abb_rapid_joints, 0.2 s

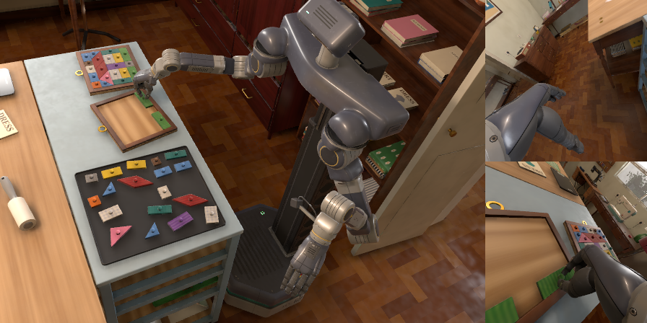R joints 97 48 -79 92 27 -68 35, 414 -551 38, 0 0 -100, 70 -72 0, 3, tips 15 33 125, 16 57 126, 7 45 64, -10 42 57, -22 41 52. L joints 107 38 -61 132 39 -104 16, 310 420 169, 0 0 -100, -87 -50 0, 96, tips 15 12 123, 21 -106 124, 4 -106 125, -13 -107 122, -28 -104 102. Torso joints 617. Base. Camera 848 786 1296, -39 -52 -75, -88 46 14
T_ROB_R: MoveAbsJ [97.1,48.1,-79.0,91.7,27.2,-68.2,35.0], vmax, fine, tool0;
T_ROB_R: g_MoveTo 3.2;
T_ROB_R: Set_thumb [15.3,32.7,124.8];
T_ROB_R: Set_index [15.9,56.8,126.1];
T_ROB_R: Set_middle [6.7,44.8,64.1];
T_ROB_R: Set_ring [-10.4,42.3,57.2];
T_ROB_R: Set_little [-21.8,41.1,52.3];
T_ROB_L: MoveAbsJ [106.5,37.8,-61.0,132.2,39.2,-103.9,16.4], vmax, fine, tool0;
T_ROB_L: g_MoveTo 96.0;
T_ROB_L: Set_thumb [15.1,12.0,123.1];
T_ROB_L: Set_index [21.1,-105.7,124.2];
T_ROB_L: Set_middle [4.0,-106.2,125.3];
T_ROB_L: Set_ring [-12.5,-106.9,121.5];
T_ROB_L: Set_little [-28.1,-104.4,102.2];
Set_torso [616.8];
Set_base [0.0,0.0,0.0];

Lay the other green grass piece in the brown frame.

T_ROB_R: MoveAbsJ [97.2,48.2,-78.9,91.8,27.3,-68.3,34.9], vmax, fine, tool0;
T_ROB_R: g_MoveTo 4.5;
T_ROB_R: Set_thumb [15.3,31.1,124.8];
T_ROB_R: Set_index [15.8,58.4,126.0];
T_ROB_R: Set_middle [6.7,44.8,63.9];
T_ROB_R: Set_ring [-10.2,42.1,57.3];
T_ROB_R: Set_little [-21.4,40.7,52.6];
T_ROB_L: MoveAbsJ [106.6,37.8,-61.0,132.2,39.2,-103.9,16.4], vmax, fine, tool0;
Set_base [-0.2,-0.3,0.0];
